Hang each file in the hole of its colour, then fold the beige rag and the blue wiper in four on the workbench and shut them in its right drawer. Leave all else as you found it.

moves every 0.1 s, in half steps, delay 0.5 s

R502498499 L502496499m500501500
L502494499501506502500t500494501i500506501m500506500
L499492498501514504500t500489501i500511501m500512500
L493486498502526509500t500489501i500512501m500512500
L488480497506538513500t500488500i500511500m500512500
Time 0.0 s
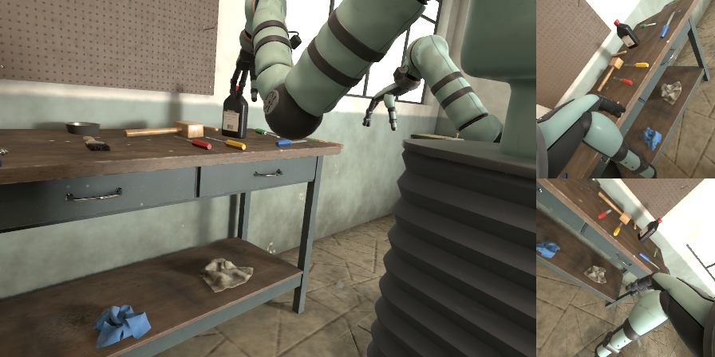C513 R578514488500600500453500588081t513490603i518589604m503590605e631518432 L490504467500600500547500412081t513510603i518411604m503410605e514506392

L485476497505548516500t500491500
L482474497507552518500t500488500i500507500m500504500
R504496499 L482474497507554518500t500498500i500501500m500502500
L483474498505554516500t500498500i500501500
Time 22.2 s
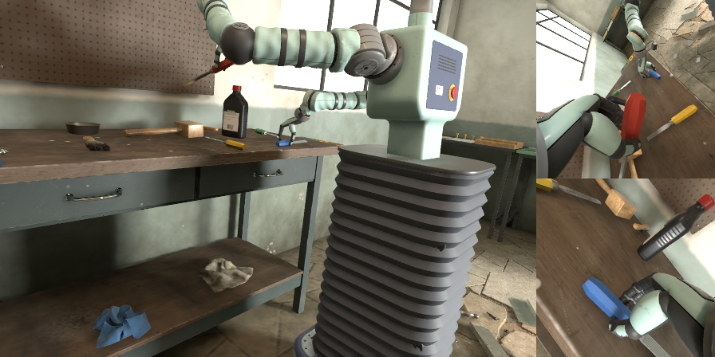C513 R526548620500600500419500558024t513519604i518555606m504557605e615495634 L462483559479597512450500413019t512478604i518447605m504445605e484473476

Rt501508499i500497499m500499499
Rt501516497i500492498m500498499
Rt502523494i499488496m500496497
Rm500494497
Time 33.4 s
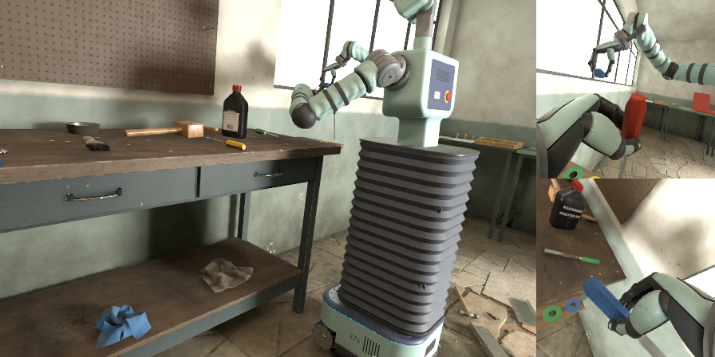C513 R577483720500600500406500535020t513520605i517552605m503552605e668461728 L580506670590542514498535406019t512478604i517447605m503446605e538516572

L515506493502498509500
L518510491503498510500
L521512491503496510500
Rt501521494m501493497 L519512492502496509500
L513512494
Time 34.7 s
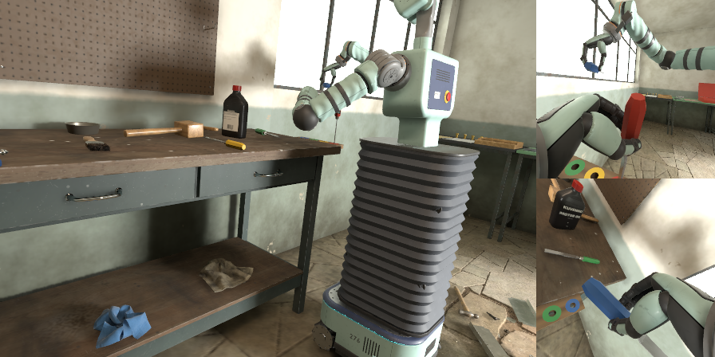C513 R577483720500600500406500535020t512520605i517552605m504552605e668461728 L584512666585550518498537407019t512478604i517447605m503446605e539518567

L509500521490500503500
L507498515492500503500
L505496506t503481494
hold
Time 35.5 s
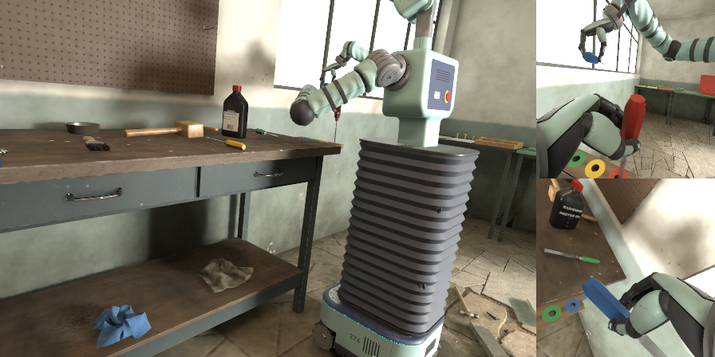C513 R577483720500600500406500535020t512520605i517552605m504552605e668461728 L585513670583554512497527404019t511478604i517447605m503445605e536513572

Rt500521493i500488495 L509504524485500504500
L509506531481498505500
L510506535479498506500
L511508537479500506500
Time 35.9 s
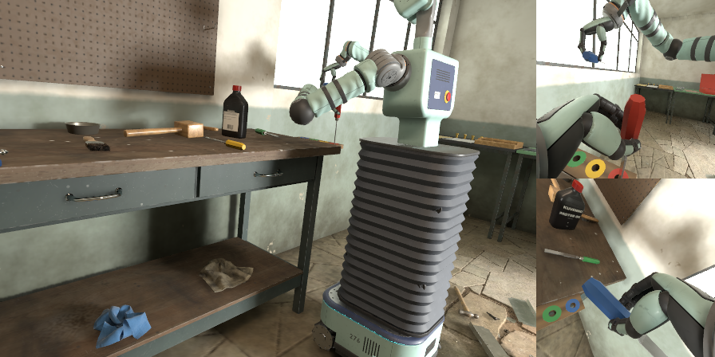C513 R577483720500600500406500535020t512520605i517552605m504552605e668461728 L585513671583555512497525403019t511478604i517447605m503445605e535513573

L512516534481500505500
L508528527485498504500
L507546515490500503500
L505560506
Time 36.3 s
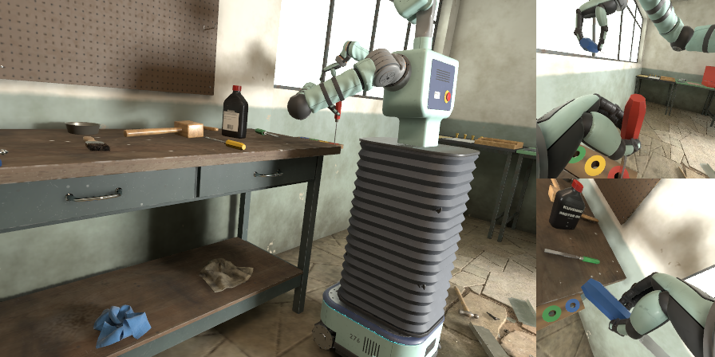C513 R577483720500600500406500535020t511520604i517551605m504552605e668461728 L587515676582558506497514401019t511478604i517447605m503445605e534509579

Rt503520494i500488496 L504566502t503480494
L504566499
L502558499
L502548499
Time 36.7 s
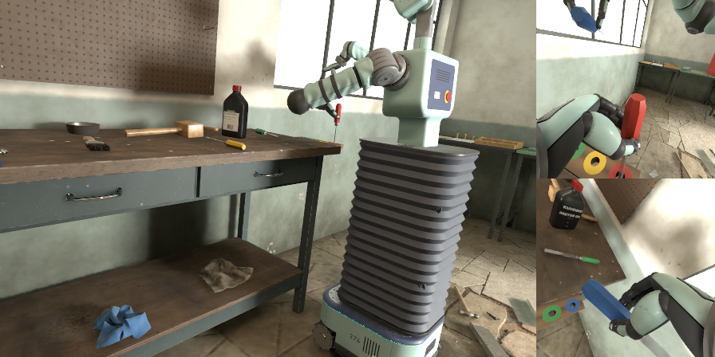C513 R577483720500600500406500535020t511520604i517551604m504552605e668461728 L588523683580560497496500400019t512478604i517447605m503445605e534506590

L503534498
L503522498
L502514499
L502508499t502485496i500508498m500506498
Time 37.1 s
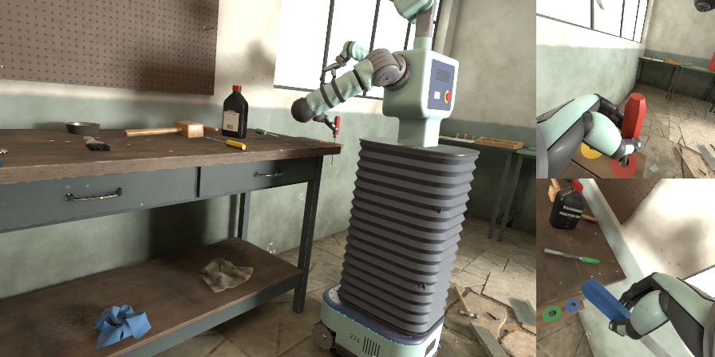C513 R577483720500600500406500535020t512520604i518551605m504552605e668461728 L588538683580560497496500400019t513477604i518447605m503445605e539514589

Lt500495499i500503499m500502499
L503498500t500501500i500499500m500499500
Lt500501500
Lt500501500i500498500m500498500
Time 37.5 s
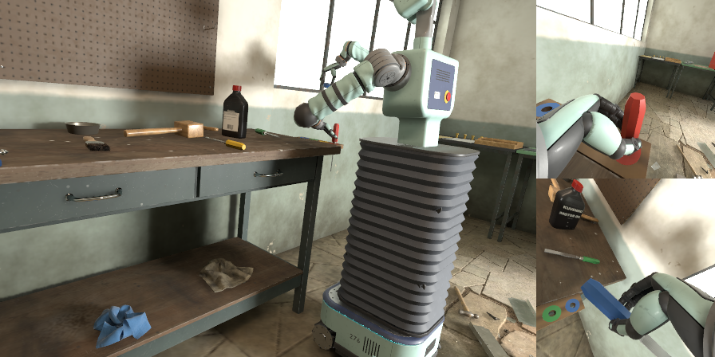C513 R577483720500600500406500535020t512520604i518551605m504552605e668461728 L589544683580560497496500400019t513477604i518447605m503445605e542517589

Lt500502500i500498500m500498500
Lt500505500i500493500m500494500
Lt500510500i500488500m500490500
Lt500508500
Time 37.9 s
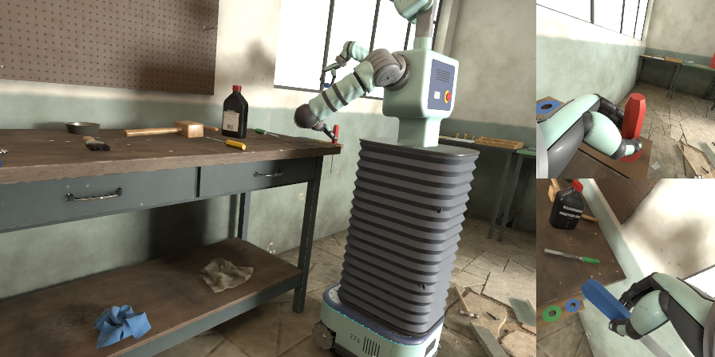C513 R577483720500600500406500535020t512520604i518551605m504552605e668461728 L588545683580561497496500400022t513479604i518445605m503444605e542517589

Lm500494500
hold
hold
hold
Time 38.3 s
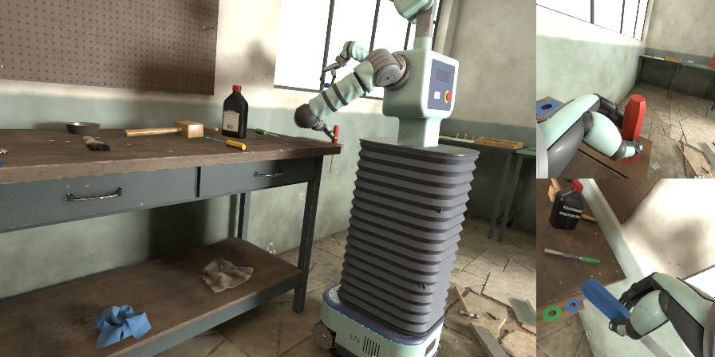C513 R577483720500600500406500535020t512520604i518551605m504552605e668461728 L589545683580561497496500400029t513482604i518441605m503440605e542517589

hold
R502496496494500505500 L494488499
R499496493486502514500 L486476498
R495496491476502524500 L476462499
R493496488465502533500 L464448500
R492496486459504538500 L460436501
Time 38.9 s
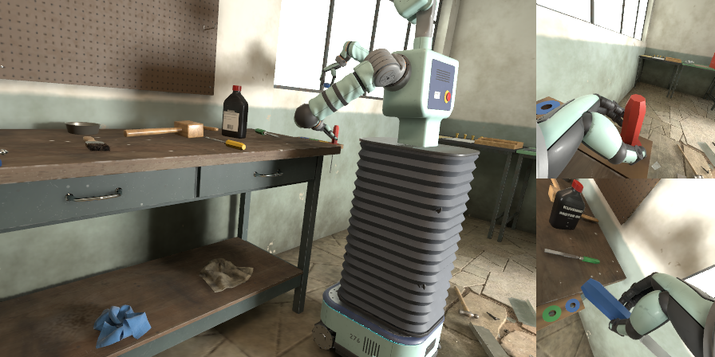C513 R577483720500600500406500535020t512520604i518551605m504552605e668461728 L589545683580561497496500400044t512489604i518432605m503432605e542517589

R492498483458504541500 L462426500
R492498483457504542500t503521494 L469410499
R491498482457502542500 L476396499t500501500i500499500m500499500
R488502482458502541500 L478392495502502503500
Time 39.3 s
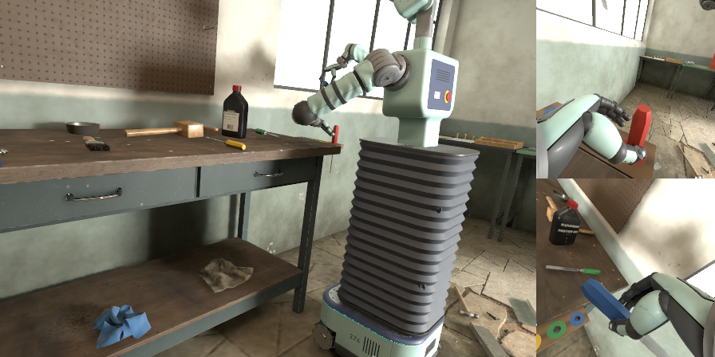C513 R575483717484597482407491537020t512520604i518551605m504552605e673468729 L583537683579561497496500400044t512489604i518432605m503432605e538513588

R487506480457504539500 L474396487506506511500
R484510477456504540500 L462416471513514520500
R483514472457502542500e489608457 L450440456520522528500
R482520471458502541500e480608447 L439458446523528535500
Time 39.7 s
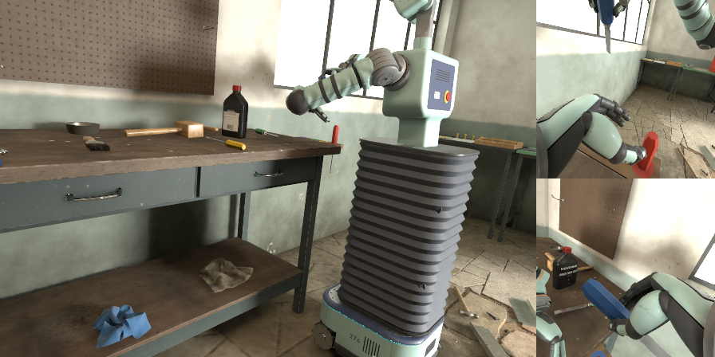C513 R571482713455577454414476544020t512520604i518552605m504552605e680482728 L575519684579561497496500400044t512489604i518432605m503432605e532502589

R480524472462504535500e480598442 L436466441525530541500
R485536478470504526500e484578444 L435470437526532543500
R493550485481502518500e490564449 L435472437526532543500
R498562491492500509500 L435472437526532543500
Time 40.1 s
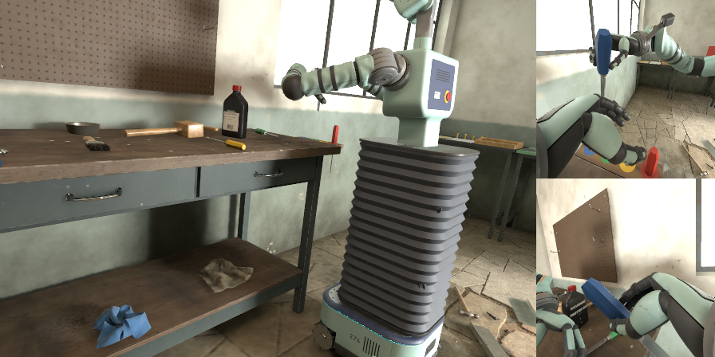C513 R567483708436541436423467556020t512520604i518552605m504552605e681502722 L566501678569572496486508401046t512490604i518432605m503432605e527491586

R502568496 L435474437526532543500
R504560499 L433474438526532543500
R503548500500500500500 L435474437526532543500
R502528499 L435476437528532544500
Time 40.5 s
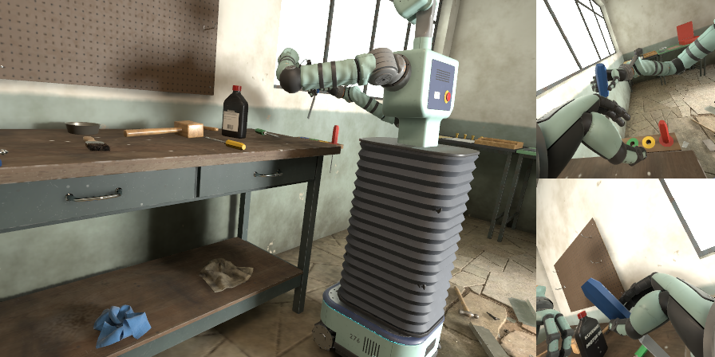C513 R563491704428512431432466565020t512520604i518552605m504552605e678520710 L550495665543590500460519410046t512490604i518432605m503432605e524485576

R503512498 L435476437526530543500
L435476437525530544500
L436478439524530543500
L447482450519524533500
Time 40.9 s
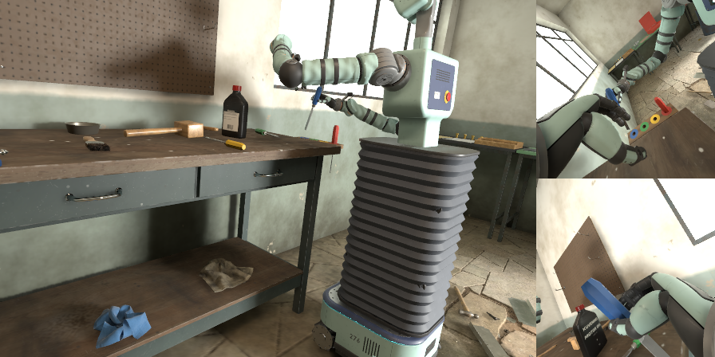C513 R563504704428510431432466565020t512520604i518552605m504552605e678529701 L534489651513598514434519427046t512490604i518432605m503432605e523481566

L463488463514518524500
L479492481510510515500
L495496494
L502496499
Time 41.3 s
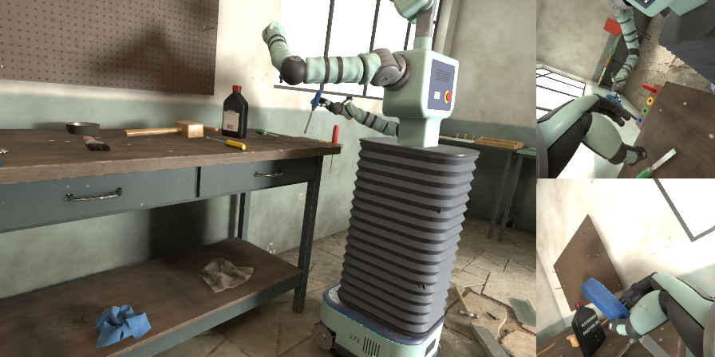C513 R563506703428510431432466565020t512520604i518552605m504552605e678530700 L518484638487593534415507448046t512490604i518432605m503432605e524480555

hold
hold
hold
hold
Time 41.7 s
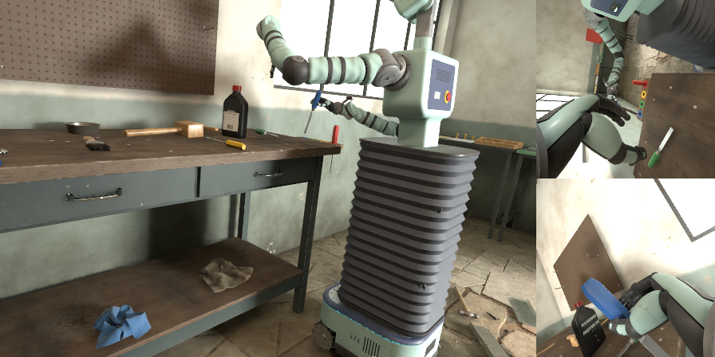C513 R563506703428510431432466565020t512520604i518552605m504552605e678530700 L512483633479588542411500455046t512490604i518432605m503432605e525480551

hold
R504496502
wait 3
R502504499502500499500
R499512496503500498500
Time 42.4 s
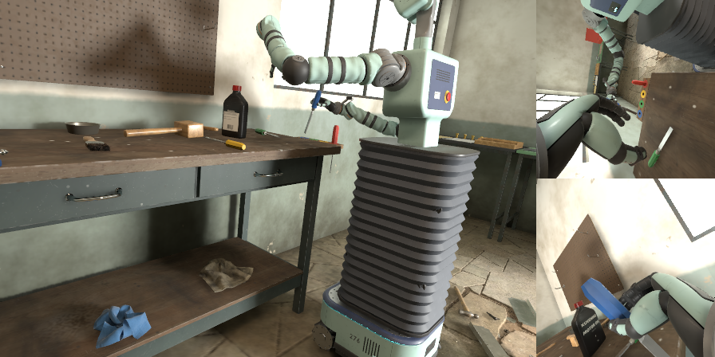C513 R563506703428510431432466565020t512520604i518552605m504552605e678530700 L512483633479588542411500455046t512490604i518432605m503432605e525480551

R496518495503500498500
R496520495503500498500
R501516494
R503510495
R507506489
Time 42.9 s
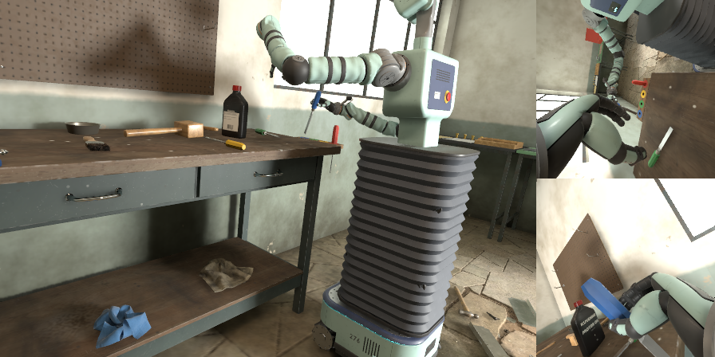C513 R562508703429512431432466565020t512520604i518552605m504552605e678530699 L512483633479588542411500455046t512490604i518432605m503432605e525480551

R509504485
R508502491497500500500
R503502500493500498500t504520494
R497500512489500496500
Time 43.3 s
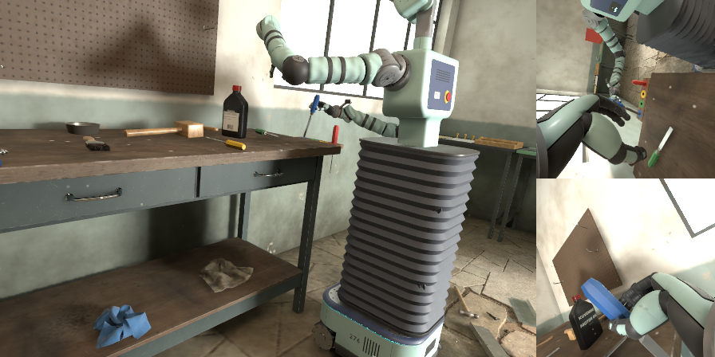C513 R562512702429514431431466564020t512520604i518552605m504552605e677532697 L512483633479588542411500455046t512490604i518432605m503432605e525480551

R496500521489500496500 L503498500
R496500521489500496500
R497498515490500497500
hold
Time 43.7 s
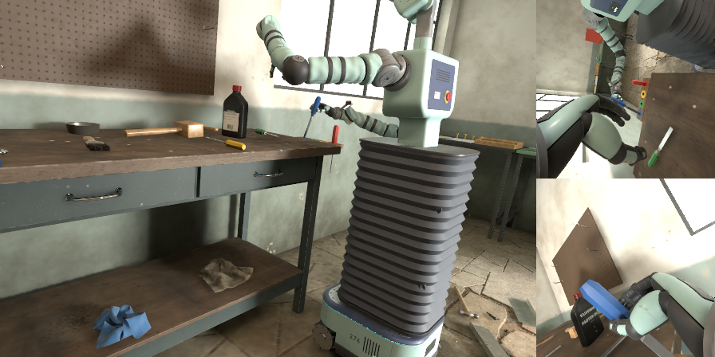C513 R562514701429513431431468565020t511520604i518551605m504553605e678533696 L512483633479588542411500455046t512490604i518432605m503432605e525480551

R503498500499502498500
hold
hold
R502498506497500500500
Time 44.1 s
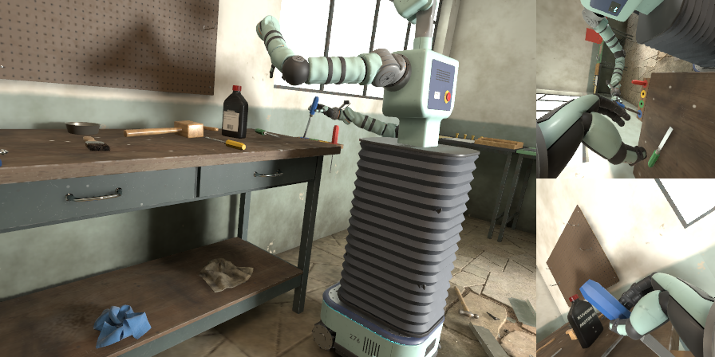C513 R561514705429509430430475567020t512520604i518551605m504552605e676531698 L512483633479588542411500455046t512490604i518432605m503432605e525480551

R498500514493500498500
R495504522486500496500
R492508529481500492500
R491510533478500492500
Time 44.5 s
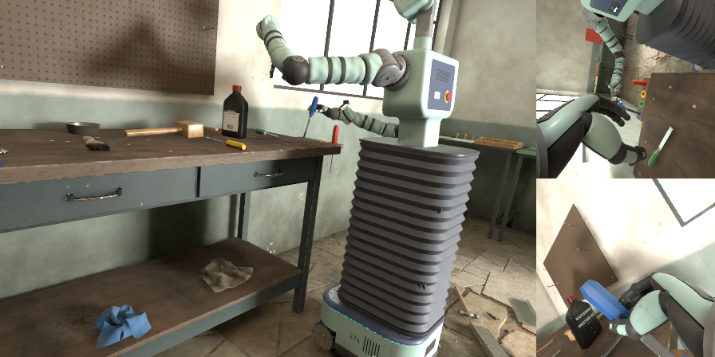C513 R561514705429509431431476568020t512520604i518551605m504552605e677531698 L512483633479588542411500455046t512490604i518432605m503432605e525480551

R490514536478500492500
R492520532482500494500
R494530525486500496500
R497546512490500497500
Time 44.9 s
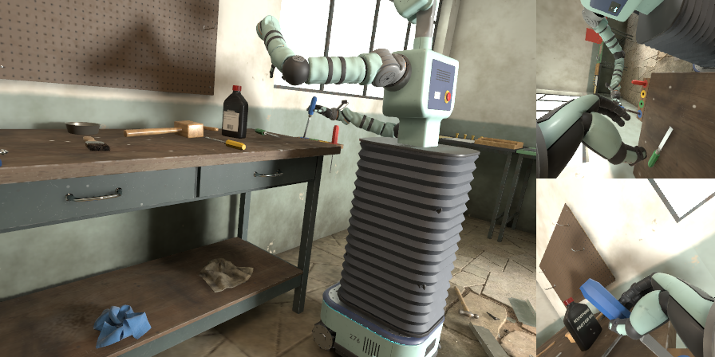C513 R559515710429505430430485570020t512520604i518551605m504552605e675530700 L512483633479588542411500455046t512490604i518432605m503432605e525480551

R499560506
R501568502499502498500
R503568500
R503558500
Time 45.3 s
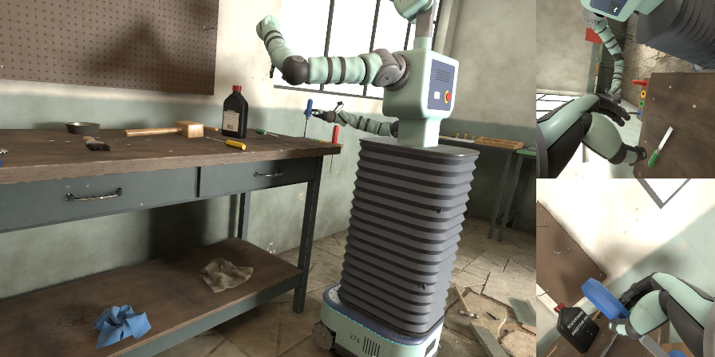C513 R556521717430498429429498570020t513520604i518552605m504552605e670529699 L512483633479588542411500455046t512490604i518432605m503432605e525480551

R503546500
R503532500
R503522500
R504514499
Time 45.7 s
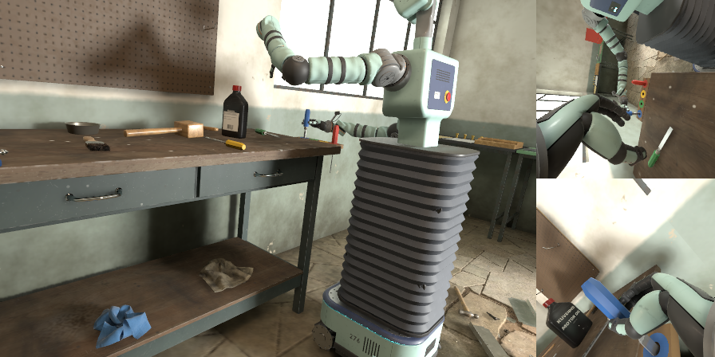C513 R556536717429497429429500571020t513520604i518552605m504552605e665533693 L512483633479588542411500455046t512490604i518432605m503432605e525480551

R503508498t502515496i499490496m500494497
Rt501505499i500497499m500498499
Rt500499500i500501500m500501500
Rt500499500i500501500
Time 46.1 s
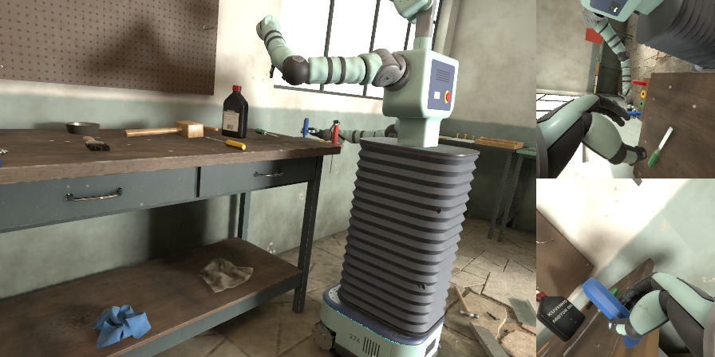C513 R556544718429497429429500571020t513520604i518552605m504552605e662533690 L512483633479588542411500455046t512490604i518432605m503432605e525480551

Rt500499500i500502500m500502500
Rt500498500i500502500m500503500
Rt500495500i500507500m500507500
Rt500491500i500512500m500513500
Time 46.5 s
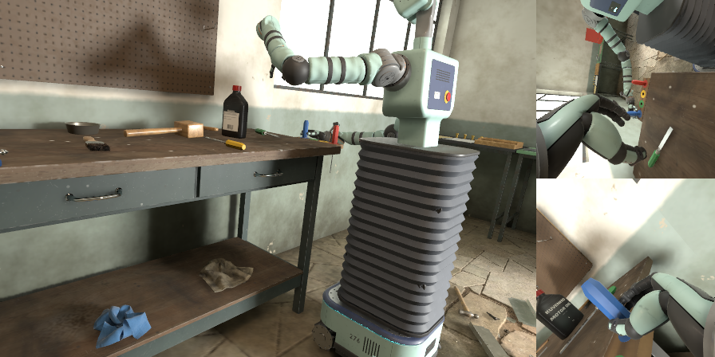C513 R556546717429497430430500571022t513518604i518552605m504553605e661533689 L512483633479588542411500455046t512490604i518432605m503432605e525480551

Rt500494500i500512500
Rt500497500
hold
Rt500501500
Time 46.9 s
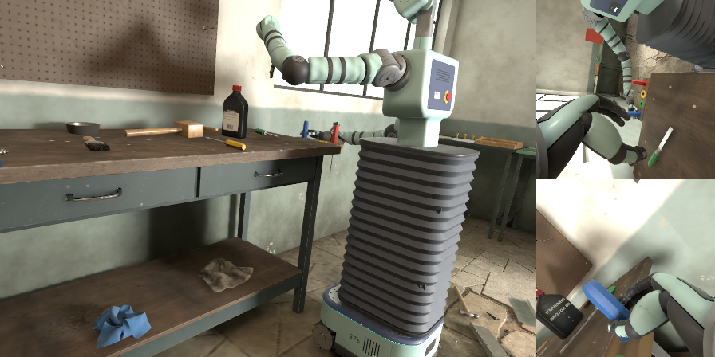C513 R556546717429498430430500571028t513516605i518556605m504556605e661533689 L512483633479588542411500455046t512490604i518432605m503432605e525480551

hold
hold
R512492508
R521486517
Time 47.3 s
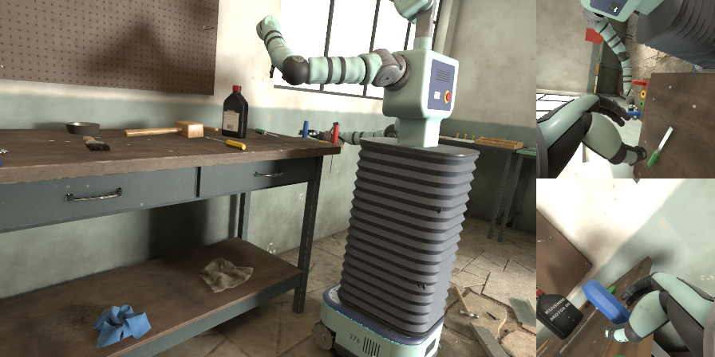C513 R556546717429498430430500571044t513510605i518567605m504567605e661533689 L512483633479588542411500455046t512490604i518432605m503432605e525480551

R534480529
R542472540
R544452542501498502500
R540434537
R532412528e541476542
R526394520504498499500t500499500i500501500m500501500
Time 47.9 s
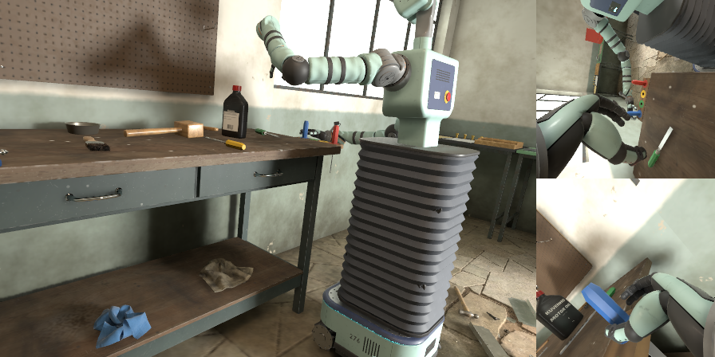C513 R559544720429498430430500571044t513511605i518567605m504567605e665533691 L512483633479588542411500455046t512490604i518432605m503432605e525480551

R525398518515494496500
R526414520525488493500
R530432522537482489500 L504496502498502501500
R534444524546478487500
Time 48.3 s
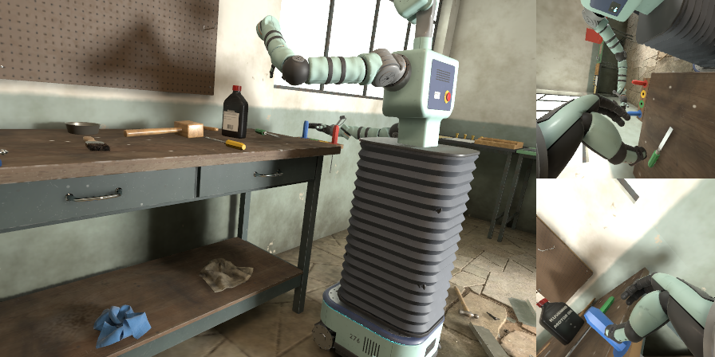C513 R567533729429498429429500571044t513511605i518567605m504567605e674530699 L512483633479588542411500455046t512490604i518432605m503432605e525480551

R536452525550474486500
R534454524552474485500
R535454521553476483500 L503498498
R535452521553476483500
